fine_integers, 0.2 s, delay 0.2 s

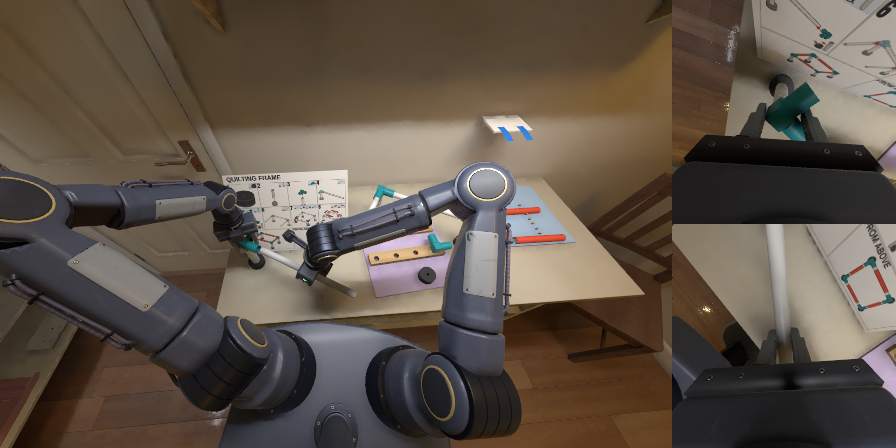R 310 118 149, 10 25 -96, 94 -34 1, 20. L 390 342 141, 1 -1 -100, 43 -90 1, 50. Base. Camera 46 10 775, 58 6 -81, 11 -99 0
31003,11795,14864,-24350,-17102,-3342,1962,39023,34239,14086,30549,6941,78,4958,0,0,0

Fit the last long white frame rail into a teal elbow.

31327,13656,15083,-24375,-17208,-3249,0,39024,34230,14223,30559,6945,81,4009,3,13,-1
